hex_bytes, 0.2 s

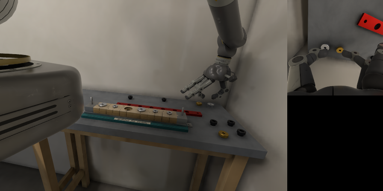R 339 213 617, -7 99 13, -99 -6 -11, 38, tips 0 -32 158, 30 125 157, 0 30 160, -30 125 157. Base. Camera 268, 2 33 94, 100 -5 0

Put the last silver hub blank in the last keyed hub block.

7CD79483E7C380072BBEF800800800800800800800800800800800800800800800
